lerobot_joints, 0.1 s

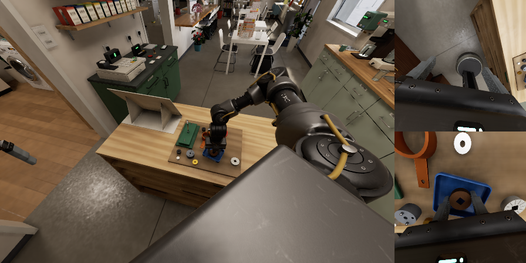R joints 81 51 -122 111 -55 -19 2, 402 -362 32, 1 -1 -100, -59 -81 0, 47. L joints 119 36 -113 94 -84 23 144, 549 315 360, 0 0 -100, 0 -100 0, 110. Torso joints 870. Head -35 49. Camera 114 -44 712, 54 -37 -76, -57 -82 0
{"right_j1.pos": 81.3, "right_j2.pos": 51.1, "right_j3.pos": -121.7, "right_j4.pos": 111.1, "right_j5.pos": -55.0, "right_j6.pos": -18.8, "right_j7.pos": 2.2, "right_grip.pos": 43, "left_j1.pos": 119.0, "left_j2.pos": 36.3, "left_j3.pos": -112.8, "left_j4.pos": 93.5, "left_j5.pos": -84.0, "left_j6.pos": 22.7, "left_j7.pos": 143.7, "left_grip.pos": 100, "t1.pos": 869.6, "pan.pos": -34.5, "tilt.pos": 49.5}

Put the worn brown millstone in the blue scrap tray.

{"right_j1.pos": 81.4, "right_j2.pos": 51.1, "right_j3.pos": -121.7, "right_j4.pos": 111.1, "right_j5.pos": -55.1, "right_j6.pos": -18.8, "right_j7.pos": 2.2, "right_grip.pos": 62, "left_j1.pos": 119.0, "left_j2.pos": 36.4, "left_j3.pos": -112.7, "left_j4.pos": 93.5, "left_j5.pos": -84.0, "left_j6.pos": 22.7, "left_j7.pos": 143.7, "left_grip.pos": 100, "t1.pos": 869.7, "pan.pos": -34.5, "tilt.pos": 49.4}
